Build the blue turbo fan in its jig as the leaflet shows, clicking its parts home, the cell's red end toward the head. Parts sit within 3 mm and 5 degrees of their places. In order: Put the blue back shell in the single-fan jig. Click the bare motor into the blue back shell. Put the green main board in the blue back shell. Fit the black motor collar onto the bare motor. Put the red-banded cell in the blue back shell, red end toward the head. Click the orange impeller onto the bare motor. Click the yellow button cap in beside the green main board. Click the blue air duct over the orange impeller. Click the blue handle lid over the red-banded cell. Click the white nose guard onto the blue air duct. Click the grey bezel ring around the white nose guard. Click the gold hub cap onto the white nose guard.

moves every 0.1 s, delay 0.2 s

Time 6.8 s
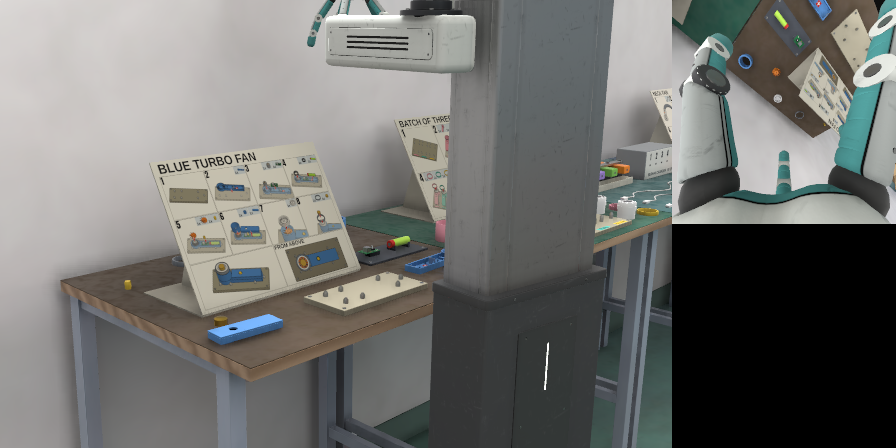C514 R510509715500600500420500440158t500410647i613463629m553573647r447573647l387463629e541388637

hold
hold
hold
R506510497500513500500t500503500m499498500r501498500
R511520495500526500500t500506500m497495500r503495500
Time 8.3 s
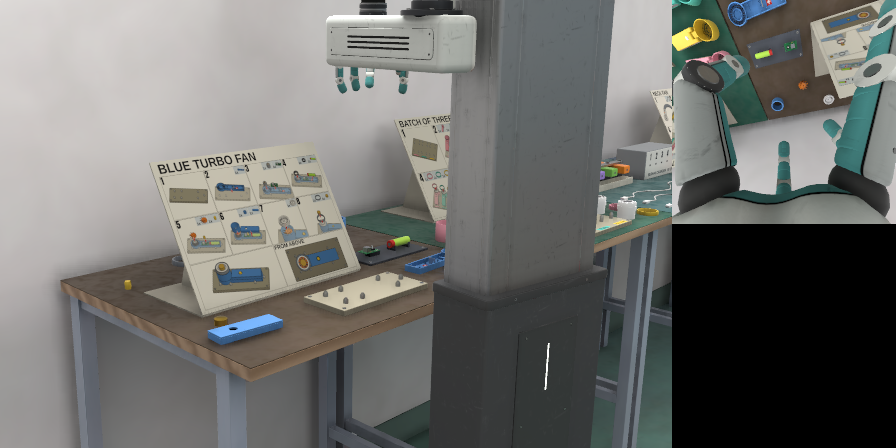C514 R521535710500600500411500545114t500431647i613463629m537551647r463551647l387463629e541393647

R513525493501532500500t500508500m497496500r503496500
R513525493501532500500t500508500m497496500r503496500
R513524494500532500500t500508500m498496500r503496500
R513524494500532500500t500509500
R513525494500532500500t500505500
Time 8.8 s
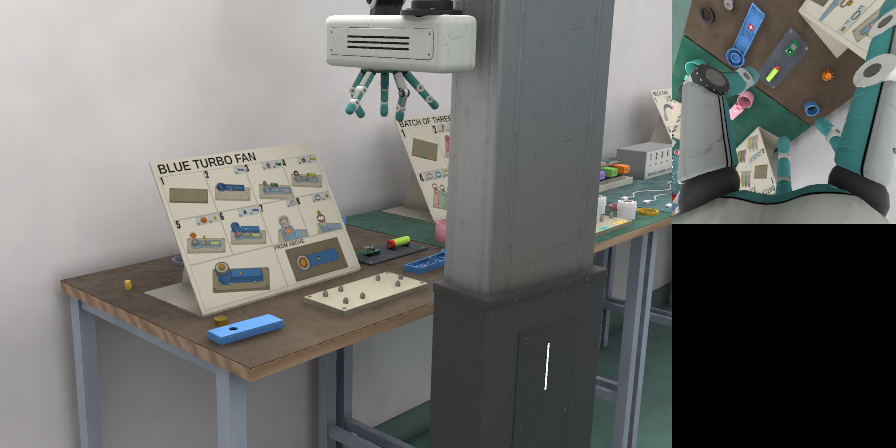C514 R528550707500600500458500591088t500445647i613463629m530541647r470541647l387463629e541399657

R513525493500532500500t500501499m499499499
R512524493500532500500t500502500
R512524494501532500500
R513524494501532500500
R513525493500531500500t500501500
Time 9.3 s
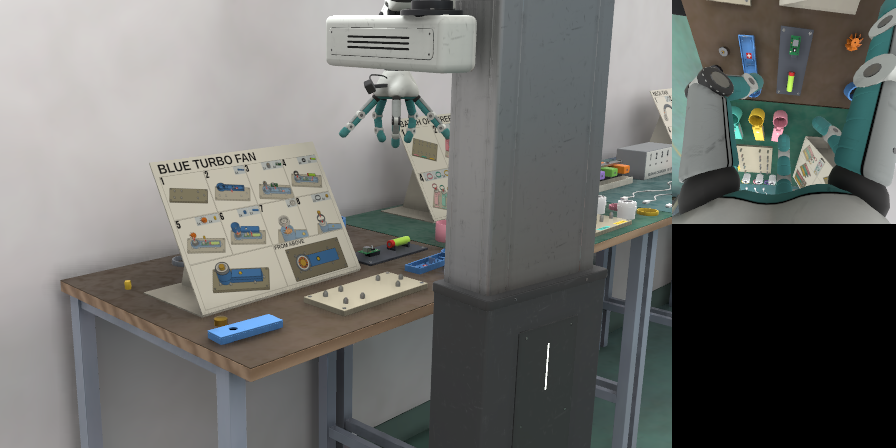C514 R535564704500600500518500598080t500451647i613463629m528538646r472539647l387463629e542407667

R513525493500532500500
R513525494500532500500
R513524494501532500500
R512524494501532500500
R512524493500531500500
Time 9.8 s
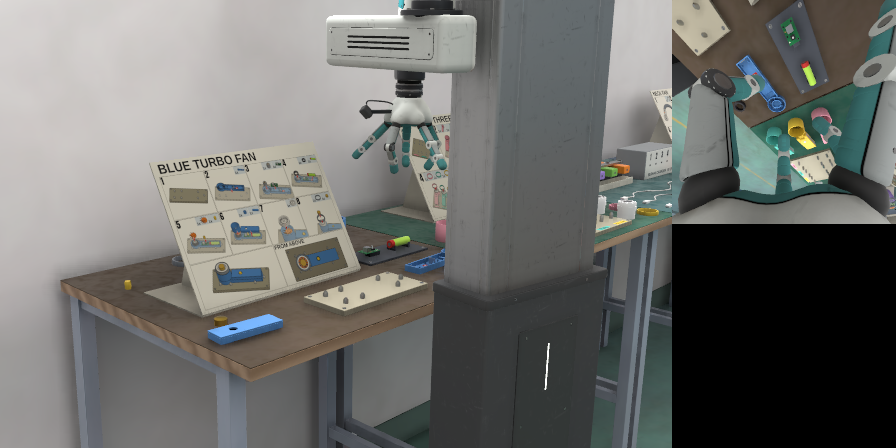C514 R542578701500600500571500570080t500452647i613463629m528538646r472539647l387463629e545416676

R513525493500531500500
R513525494500532500500
R512525494500532500500
R512524493500532500500
R512524493501532499500
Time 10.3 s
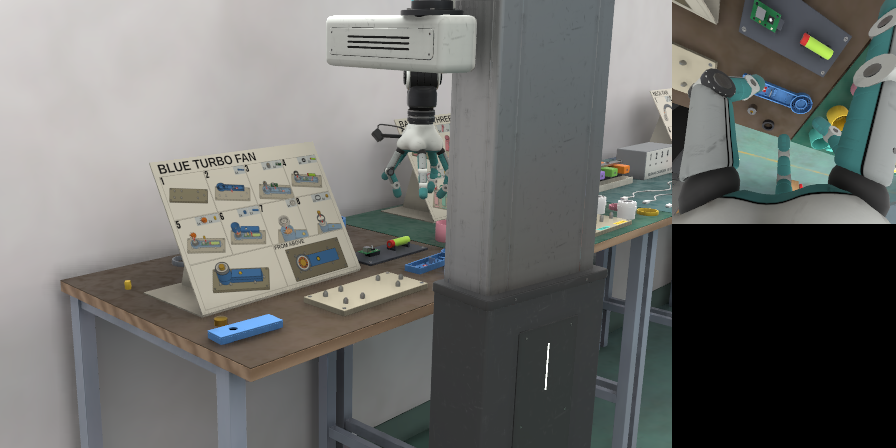C514 R548592698500600500598500517080t500452647i613463629m528538646r472539647l387463629e549428684

R513525494501532499500
R512525493500532500500
R512525493500531501500
R512524493501531501500
R511522493501529501500
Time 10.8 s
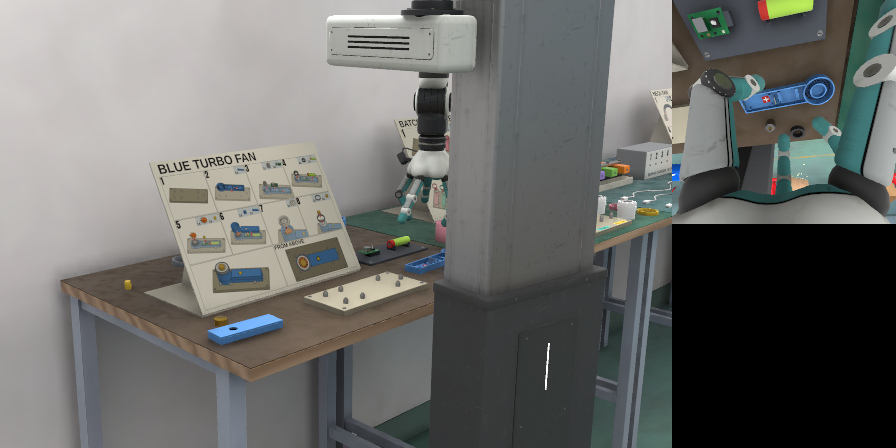C514 R555606695501600499591499458080t500452647i613463629m528538646r472539647l387463629e554442690

R510519494501526500500
R506511497500516500500
R502503498500505500500
hold
hold
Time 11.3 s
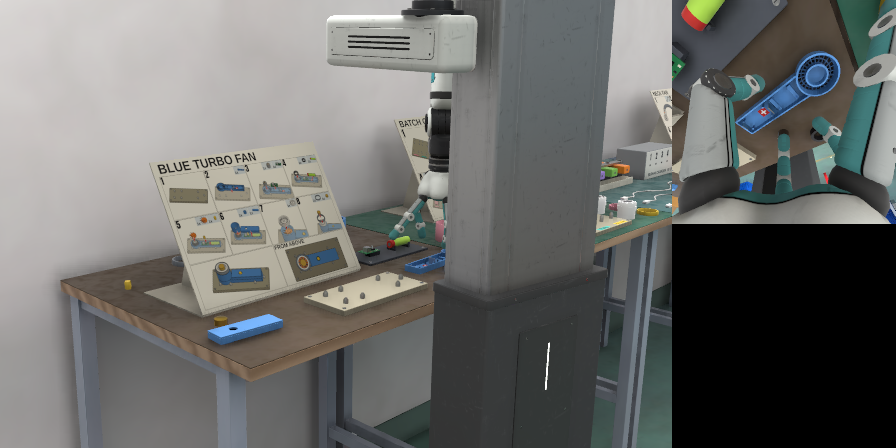C514 R559614693500600500570500428080t500452647i613463629m528538646r472539647l387463629e559450692

hold
hold
R500499499
R500498499
hold
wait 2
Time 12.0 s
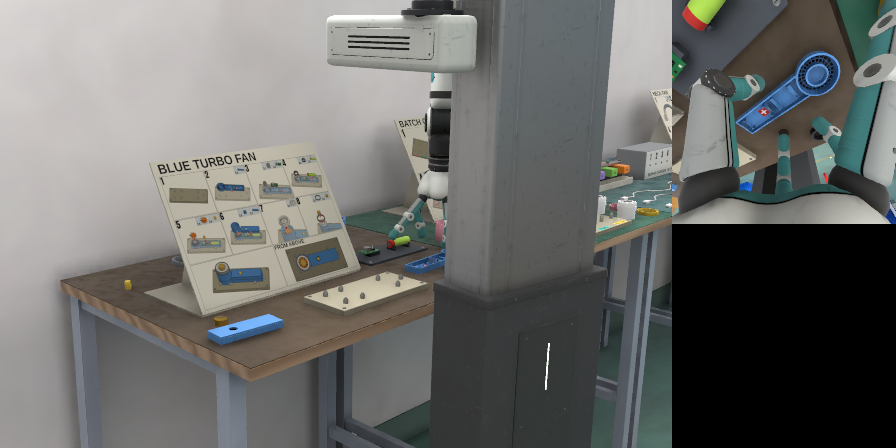C514 R559614693500600500570500429080t500452647i613463629m528538646r472539647l387463629e559449692

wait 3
R501506498t500504500m498498501r503497500
R503512497t500505500m497497501r504495500
R503516497500501500500t500505500
R503516498t500506500m497496500r503495500
R502515498t500505500m497495500r503495500
R501513498t500506500m497495500r503495500
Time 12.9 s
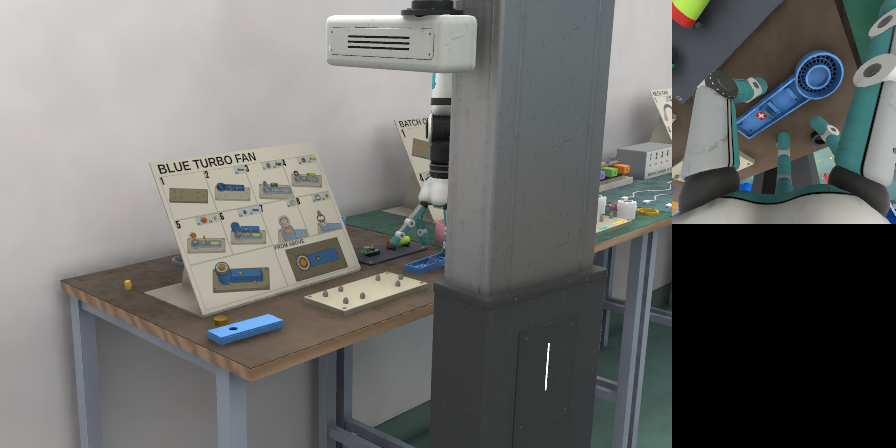C514 R559618692500600500570500428071t500456647i613463629m526536647r475535647l387463629e559454693

R500509498t500506500m497495500r504495500
R500506499t500505500m496495500r504495500
R500503500t500505500m496495500r504495500
R500501500t500505500m496495500r504495500
Rt500505500m496495500r504495500
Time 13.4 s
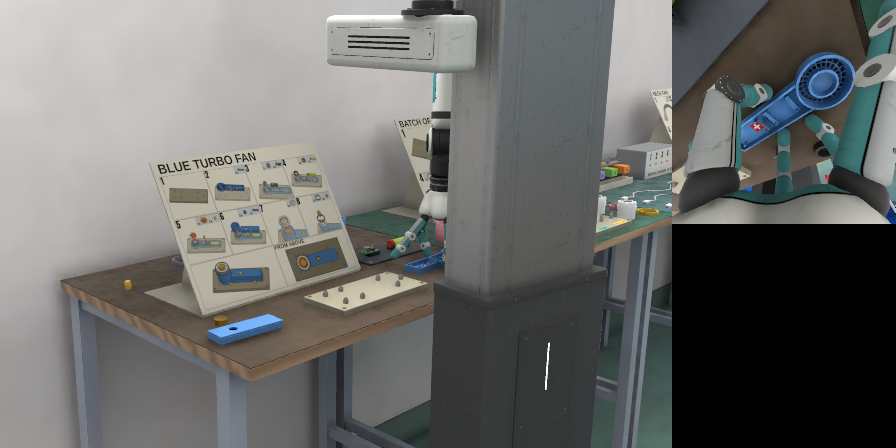C514 R560625692500600500569500428053t500466647i613463629m521529647r480527647l387463629e560461694

R501500499t500505500m496495500r502497500
Rt500500499m496495499r500499499
Rt500500499m496495499
Rt500504498m499498499r503496498
Rt500509497i498501502m498496498r505494497l502501502
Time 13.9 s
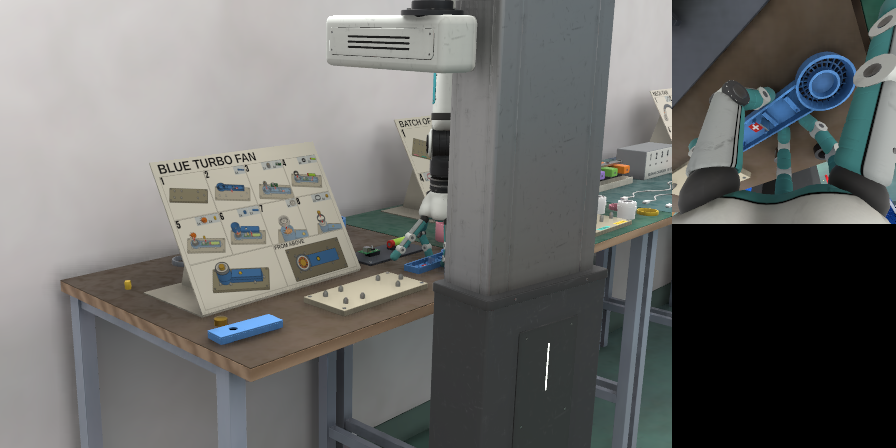C514 R560626692500600500569500428043t500468647i613463629m515522647r482524647l387463629e560461694

Rt500513496i495502505m497494497r506491497l505502505
Rt500513495i494502505m496492496l506502505
R500497499i494502505l506502505
R500489499i494502505r504491496l506502505
R499479498i494502505l506502505
R496474494500495500500i494502505r504490496l506502505
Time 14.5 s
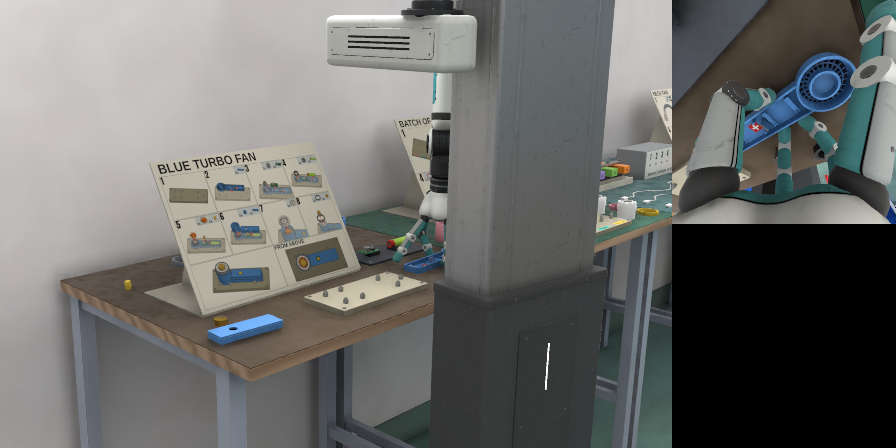C514 R560624692500600500569500428040t500470647i606466635m515522646r484524647l394466635e560459694

R492475489500487500500
R489480484500478500500
R486484481500471500500
R485487479500468500500
R485488479500467500500
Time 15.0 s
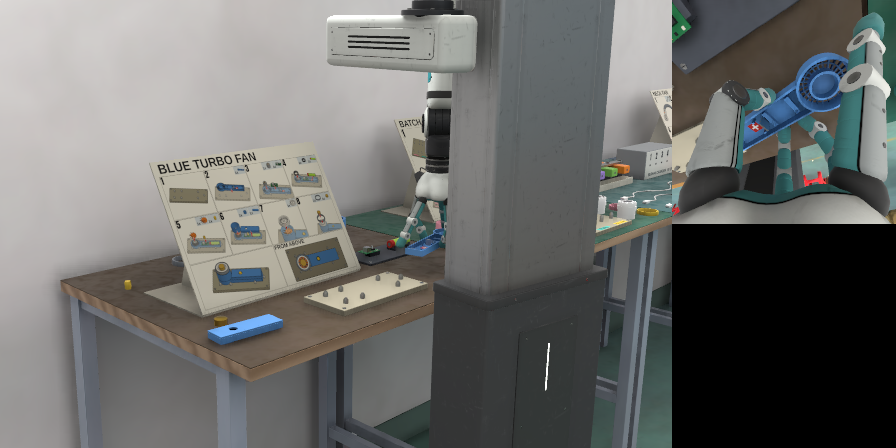C514 R555612686500600500588500452040t500470647i600468640m515522646r484523647l400468640e555448692

R485488479500467501500
R485488479500467501500
R485489479500468500500
R484489479500468500500m498491497r503490497
R484491478499467500500
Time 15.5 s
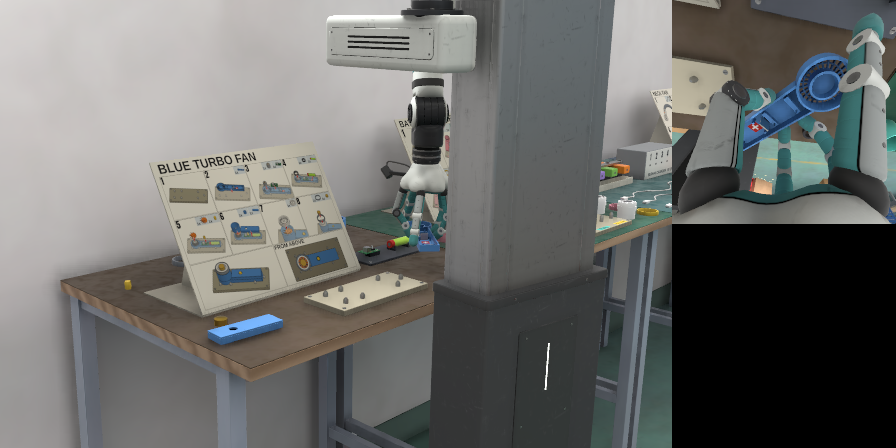C514 R546606675500600500599500513040t500470647i600468640m515522646r484523647l400468640e545443690

R485492478500467500500
R484494478500468500500
R484497477500468501500
R484499477499467501500
R484501478500467500500
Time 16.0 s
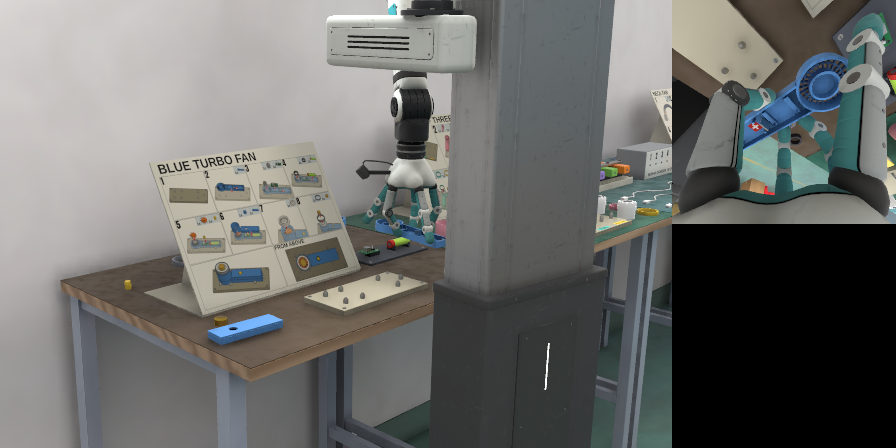C514 R537603663500600500573500568040t500470647i600468640m515522647r484523647l400468640e530441686

R484503478500468500500
R484505478500468500500
R484506478500467501500t500512496r502489496
R485507478499467501500
R486509479499468500500
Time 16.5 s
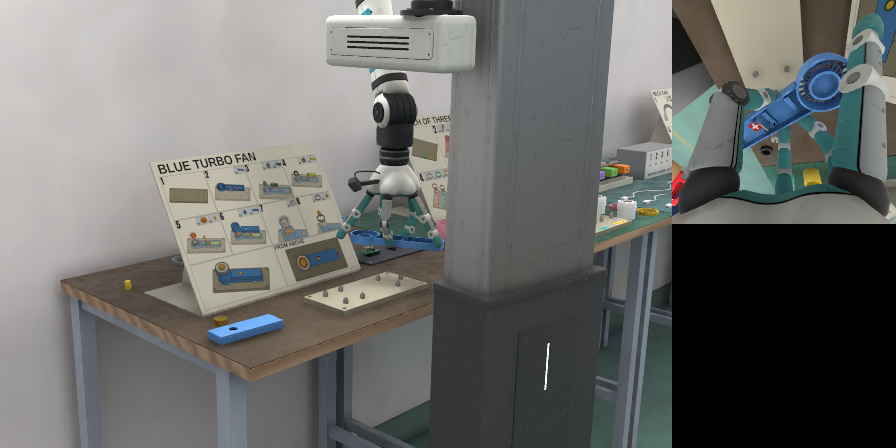C514 R528605651500600500519500598040t500470647i600468640m515522647r483523647l400468640e512446680

R485510480500468500500
R485510480500468501500
R485510480500468501500
R486511480500468500500
R487513481500470500500
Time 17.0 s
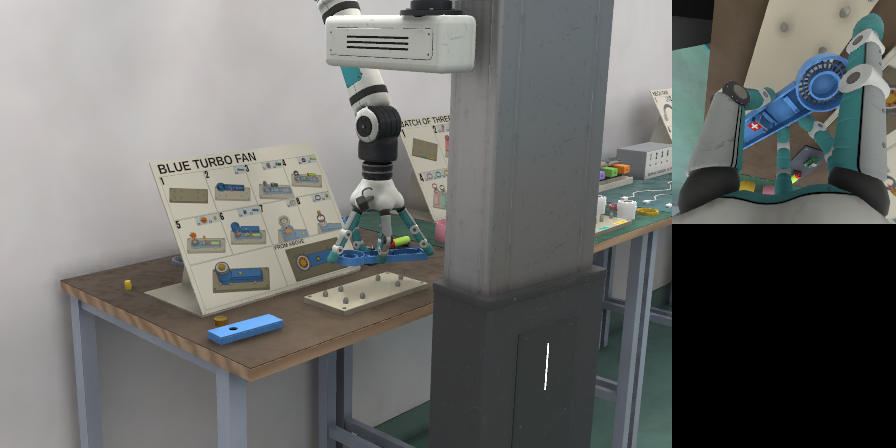C514 R519610640500600500459500591040t500470647i600468640m515521646r483522647l400468640e492454667

R491514486500481501500
R496514492t500513495m499492497
R499509497
hold
hold
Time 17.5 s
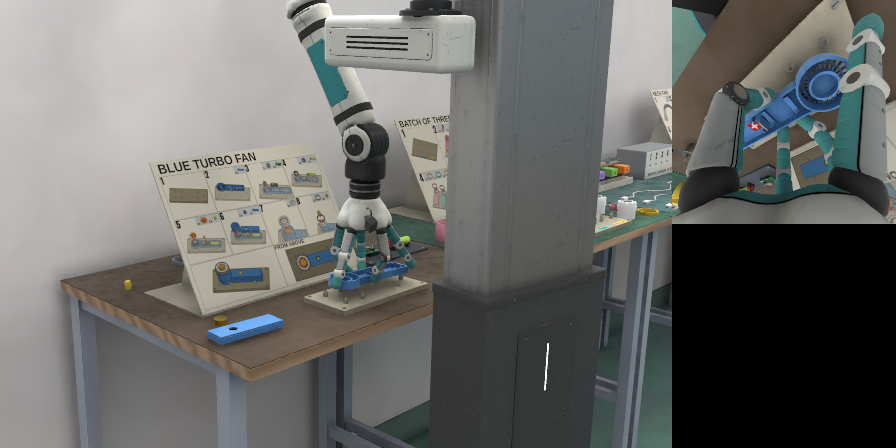C514 R515618634500600500434500575040t500470647i600468640m515521646r483522647l400468640e482461657

hold
hold
hold
Rm500491497
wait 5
R501503501500498500500
R501506501500497500500
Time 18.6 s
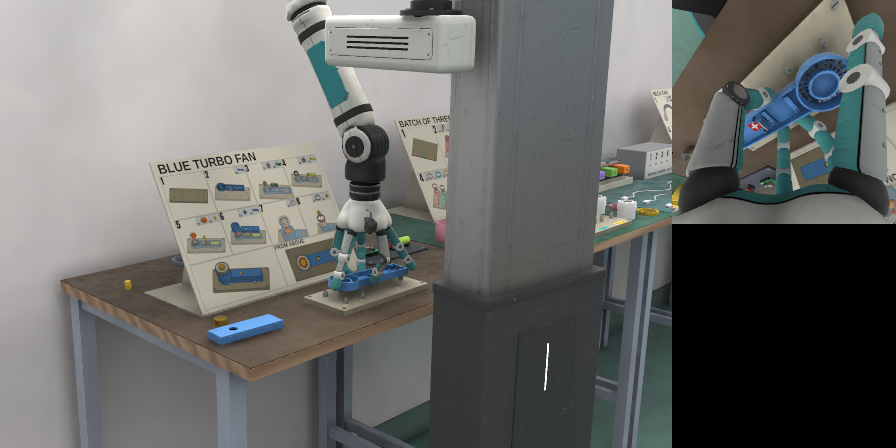C514 R515618634500600500435500576040t500470648i600468640m515521646r483522647l400468640e482461657

R501508501500498500500
R502508500
R502507500
R501505500
hold
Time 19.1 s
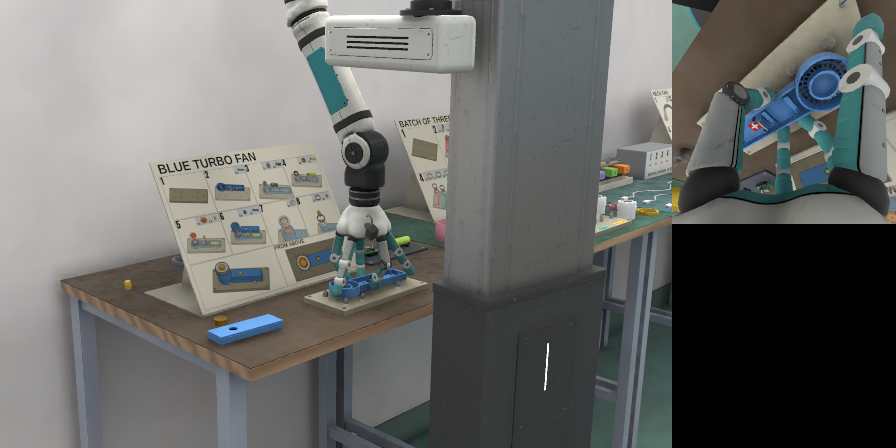C514 R515621634500600500432500574040t500470648i600468640m515521646r483522647l400468640e482466658

R501500500
hold
hold
Rt500507497m500496498r501495498
Rt500499500m500499500r500499500
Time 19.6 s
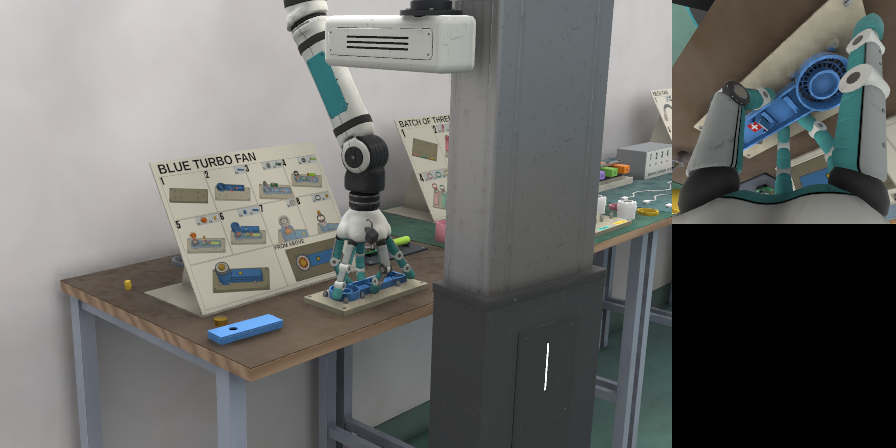C514 R515622634500600500433500574040t500469648i600468640m515521647r483522647l400468640e482466658

Rm500501500r499500500
Rm501501500r499501500
Rt500499500
Rm501501500r499501500
Rt500495500i501500499m503504500r496504500l499500499
Rt500495499i507498495m504505500r496505499l493498495
Ri510497492m503504500r498503500l490497492
Rt500500499r500501500
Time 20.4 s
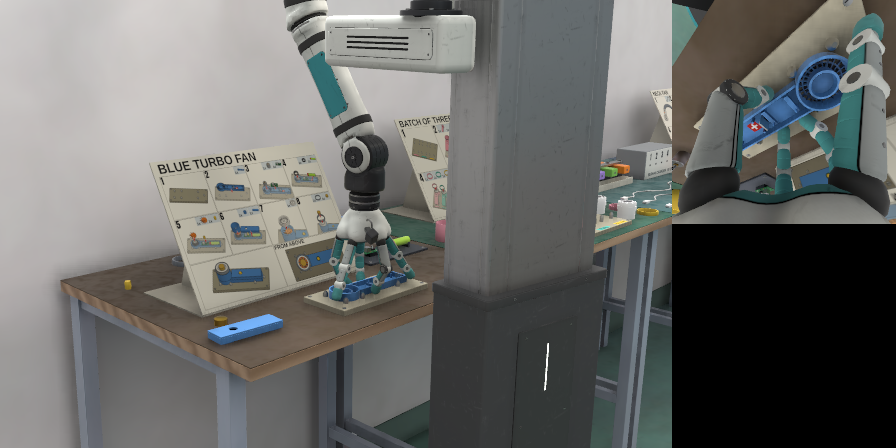C514 R515622634500600500432500574046t500466648i600468640m517524647r482525647l400468640e482466658

Rt500503500i507498494l493497494
Rt500503500i505498496l495498496
hold
hold
R501486500t500499500i501499498m501501500r499501500l498500498
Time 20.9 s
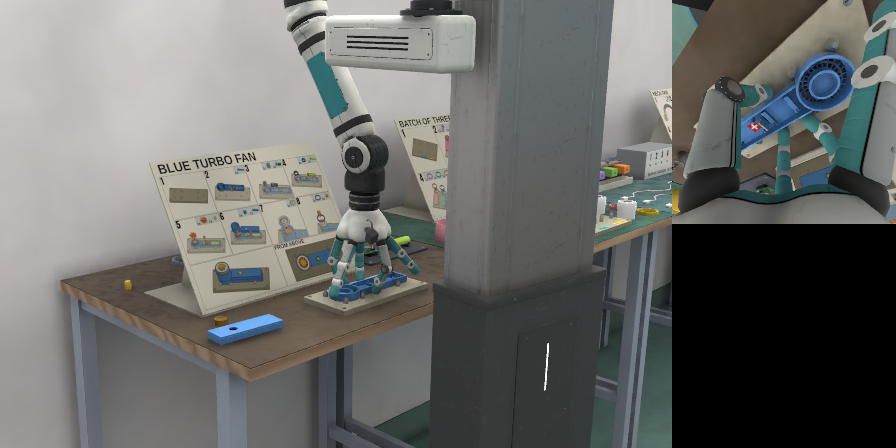C514 R515622634500600500432500574052t500466647i612464630m520528647r480528647l389464630e482466658

R504474501t500496500m503503500r498503500
R516475511500498500500i503499497
R530483521500497500500i502500498l497499497
R537491526500497500500
R538496527500496500500i504499496
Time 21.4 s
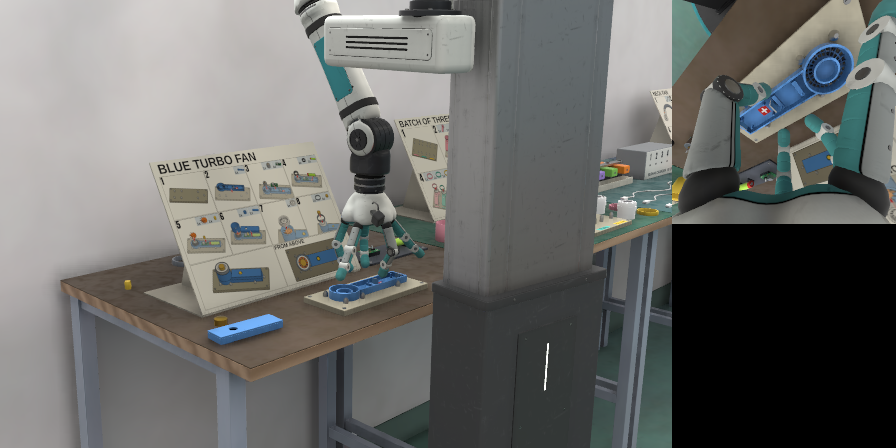C514 R521613639500600500431500572059t500462647i610464632m522530647r478530647l389464631e493457668

R537499526500496500500i504499496
R536499525501496500500i504499496
R536499525501496499500i504499496
R538499527500496499500
R540499529500496499500i504498496
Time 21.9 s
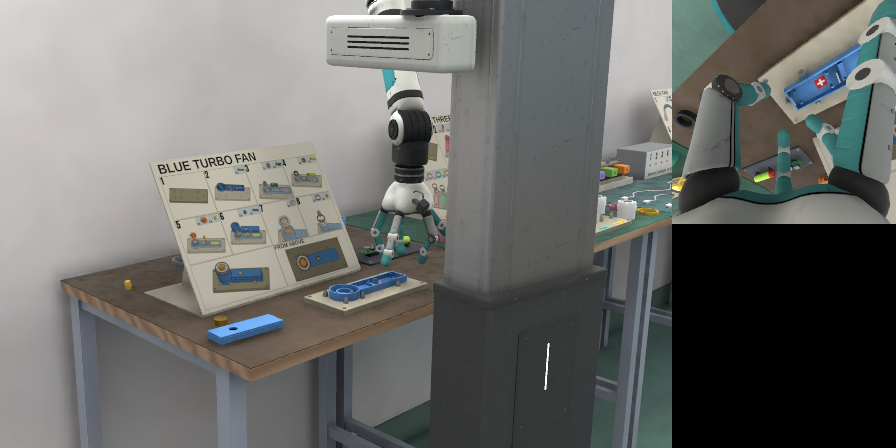C514 R541612653500600500426500567060t500462647i609465632m523530647r478530647l388464630e531455690

R540499529501496499500
R536499526501497500500
R528499520500497500500
R519499513
R509499506500499499500
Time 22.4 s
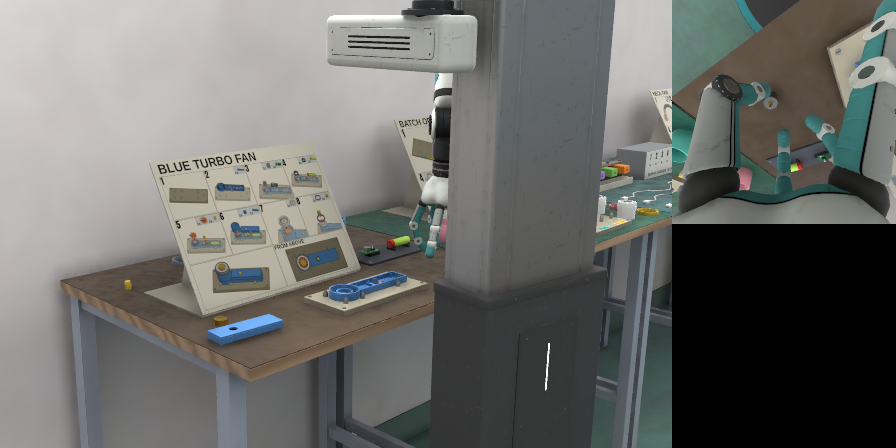C514 R560612668499600500421499561060t500462647i611463630m523530647r478530647l388464630e563450692

hold
R500500500
hold
hold
hold
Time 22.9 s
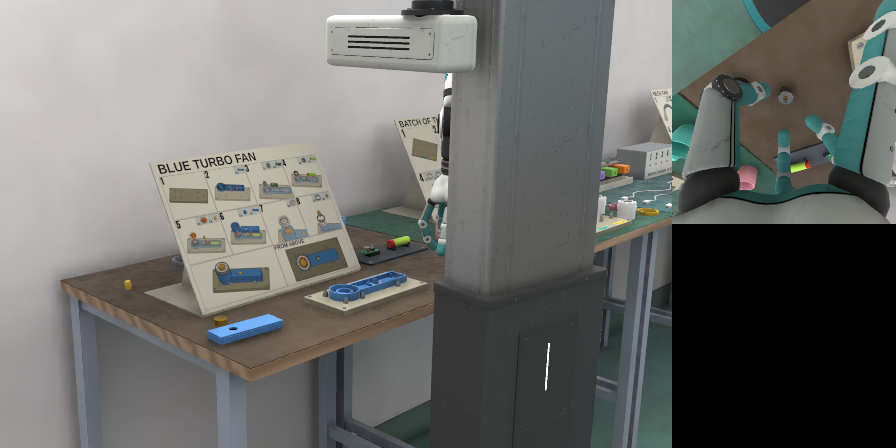C514 R563612670500600500420500561060t500462647i612463630m523530647r478530647l388464630e566450692

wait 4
R500499498
R499499498
hold
hold
R500501499t500501500i501500499m499500500r501499500l499499499
R500506500t500504500m497497500r503496500
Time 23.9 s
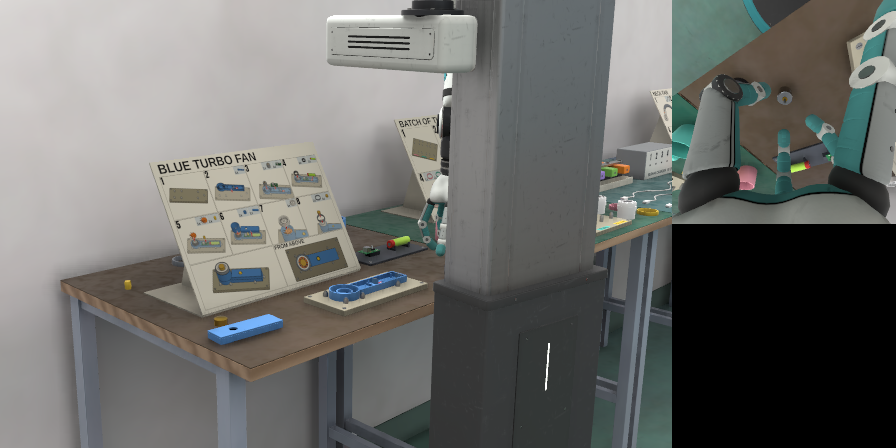C514 R562612669500600500420500561060t500462647i612463630m523530647r478530647l388464630e565450692

R499511500t500505500m497496500r504495500
R498515500t500505500m497496500r504495500
R498516499t500505500m497495500r504495500
R499515499t500505500m497496500r504495500
R500512499t500505500m497495500r504495500
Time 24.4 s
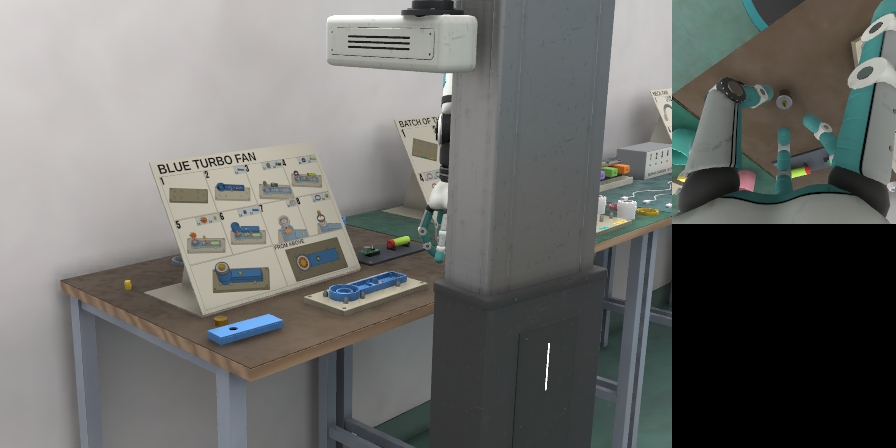C514 R562617670500600500421500561049t500467647i610464631m519527647r482525647l387463629e564457693

R501509500t500505500m497495500r504495500
R500506499t500505500m497495500r504495500
R500503500t500505500m496495500r504495500
Rt500505500m496495500r504494500
R500501499t500505500m496495500r504494499
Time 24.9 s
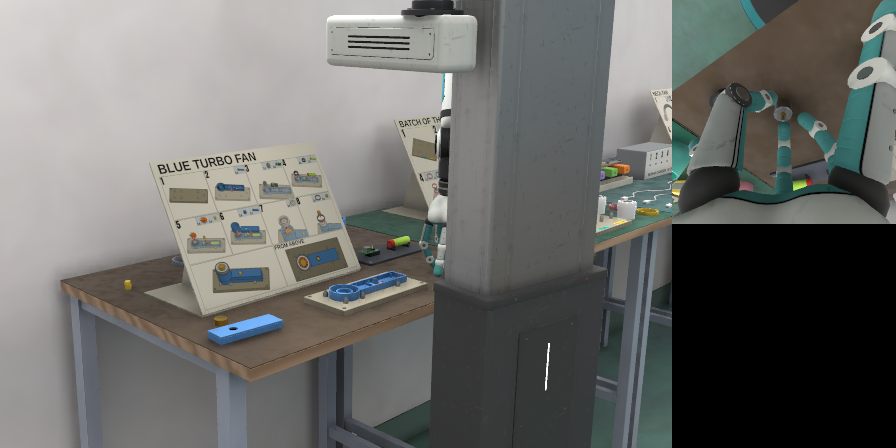C514 R561623670500600500421500561032t500475647i610464631m515520647r487518647l387463629e564462694

Rt500505500m496495499r504494499
Rm496495499r501498499
Rt500500499m496495499
Rt500503498m499499499r502497498
Rt500512494i501500499m496494495r507490494l501501501
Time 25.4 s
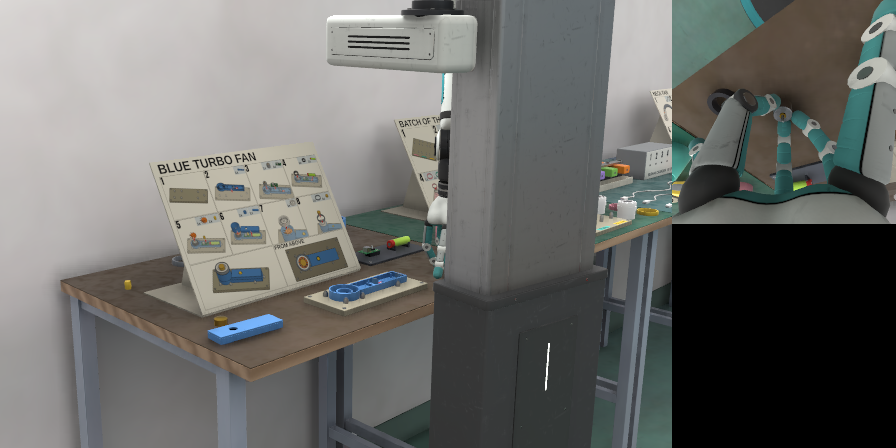C514 R561623670500600500421500561020t500480648i610464631m510514647r490514648l387463629e564462694

R501499499t500520489i498501502m492488491r511485490l504502504
Rt500525485i495502504m488484488r514481486l507502506
R500498499i494502505
R500490499t500523486i494502505l506502505
R499481498i494502505m489484488r512480486l506502505
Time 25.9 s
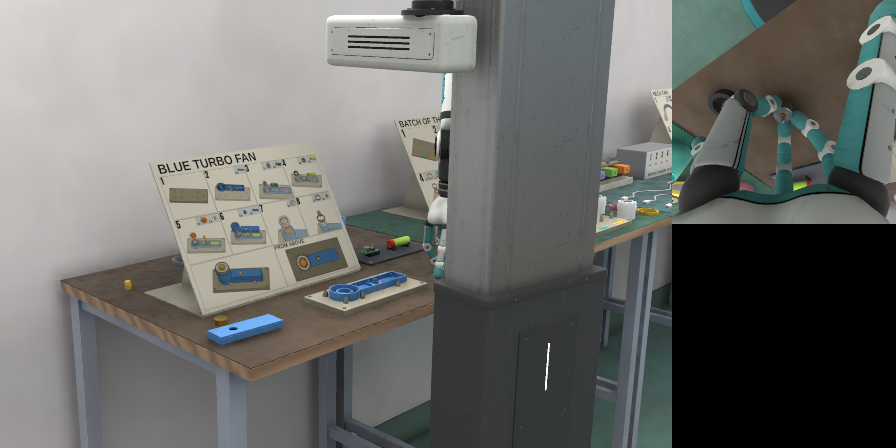C514 R562623670500600500420500561017t500482646i607466635m509513646r492513647l392465634e564462694

R492476493500503500500l506502505
R482477484500506500500
R471483475500510500500
R463490469500513500500
R461495467500514500500
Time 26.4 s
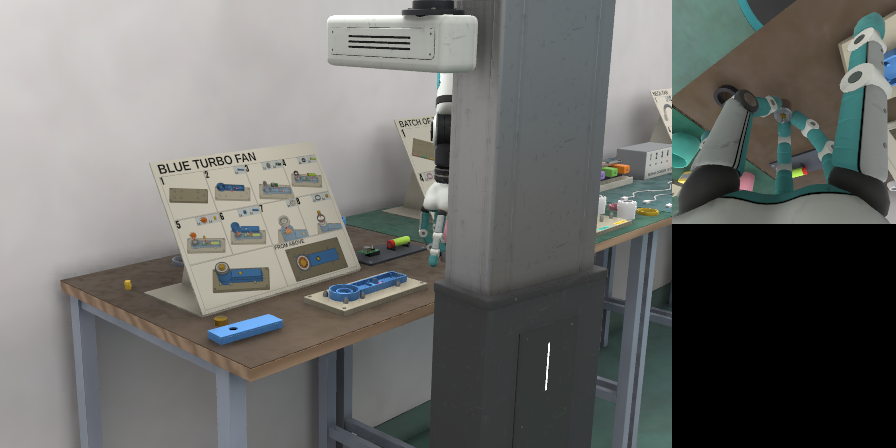C514 R556613665500600500425500566017t500482646i600468640m509513646r491513647l400467640e554453693

R462496468500514501500
R464497469500514501500
R467497470500513501500
R468498472500512501500
R468498473500512501500
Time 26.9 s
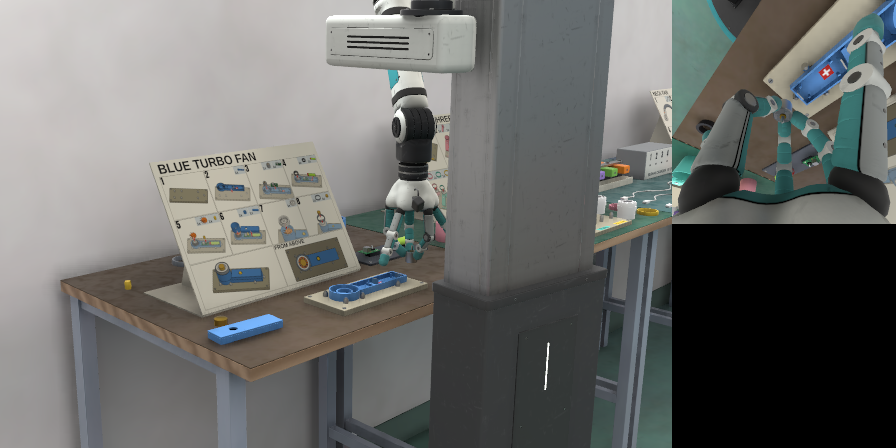C514 R536611648501600500444500583017t500482646i600468640m509513646r491513647l400467640e515456684

R468499473500512501500
R469499473500513501500
R468500473500513500500
R469501474499512500500
R470503475499511501500
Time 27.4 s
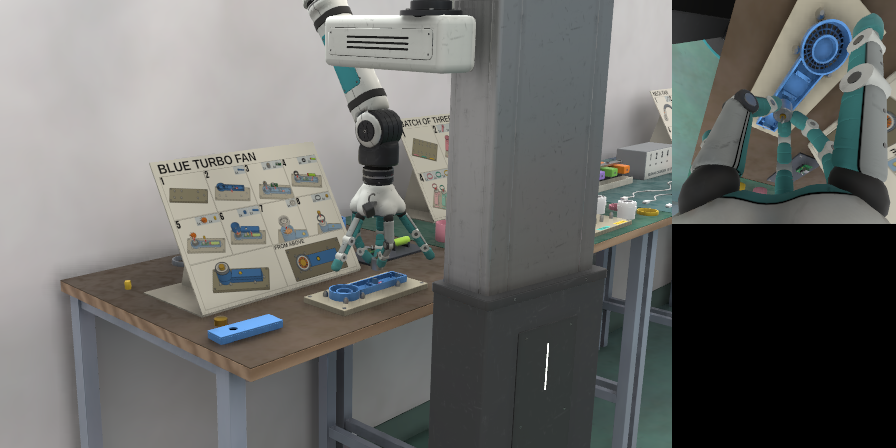C514 R518610633501600501465500594017t500482646i600468640m509513646r491513647l400467640e481455654

R478507481500508501500
R488511489
R496509495499501501500
hold
hold
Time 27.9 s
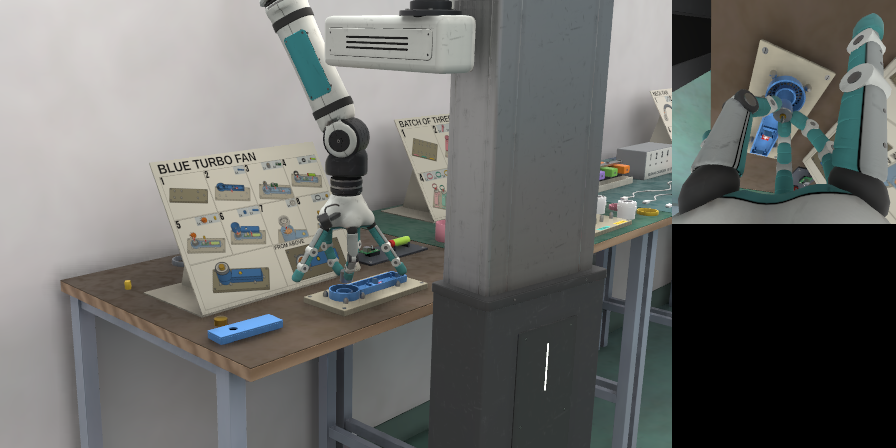C514 R506614624501600501478499598017t500482646i600468640m509513646r491513647l400467640e472456635

hold
hold
hold
hold
R502499501
hold
